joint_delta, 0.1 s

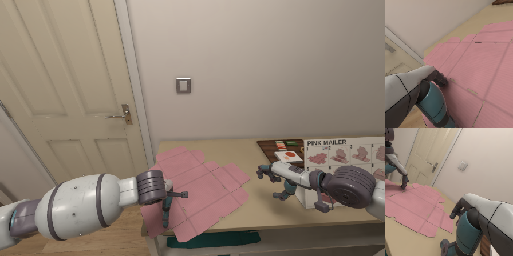R joints -4 73 14 128 59 -33 16, 573 -367 936, 27 17 -95, 88 36 31, 39, tips 23 17 145, 22 99 146, 8 54 93. L joints 85 41 -85 120 36 -82 77, 603 41 833, -14 1 -99, -99 8 14, 119, tips 21 14 152, 30 -130 153, 5 -132 154. Torso joints 471. Base. Camera 209 -13 1455, 85 -11 -52, -13 -99 0

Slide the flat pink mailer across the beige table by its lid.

R508506489498502505500501t500500500i500500500m500500500 L500499502491521496497500t500500500i500500501m498505501
